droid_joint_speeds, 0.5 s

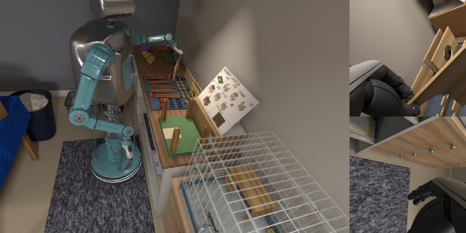R joints -22 22 -16 94 -15 -75 52, 155 -361 732, -53 -18 -83, 74 -57 -35, 96, tips 15 -12 123, 21 106 124, 4 106 125. L joints 5 59 14 89 72 -65 -23, 448 529 1061, 6 0 -100, -97 22 -6, 0, tips 16 -38 124, 21 -54 125, 4 -53 125. Torso joints 449. Base. Camera 373 -1065 1774, 7 76 -65, 99 4 15

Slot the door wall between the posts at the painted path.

[0.00, 0.00, 0.00, 0.00, 0.00, 0.00, 0.00, 0.00, 0.000, 0.000, 0.000, 0.000, 0.000, 0.000, 0.000, 0.000, 0.000, -0.24, 0.12, 0.28, 0.35, 0.62, -0.49, -0.67, 1.00, 0.000, 0.000, 0.000, 0.000, 0.000, 0.000, 0.000, 0.000, 0.000, 0.000, 0.000, 0.000, 0.000]
